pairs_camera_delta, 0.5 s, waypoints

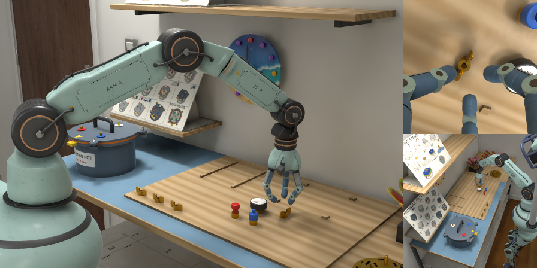R 233 180 1413, 0 96 29, -69 -21 69, 35, tips 0 -26 146, 22 13 146, -22 12 147. Base. Camera 658, 0 -96 -29

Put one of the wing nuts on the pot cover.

position x=+6 y=+7 z=-3 rotation rx=-0.2 ry=-0.5 rz=-0.6 grip=+1 thumb thumb_x=+0 thumb_y=-1 thumb_z=+0 index index_x=+1 index_y=+0 index_z=-1 middle middle_x=+0 middle_y=+0 middle_z=-1 | base forward=+0 left=+0 turn_left=+0.0
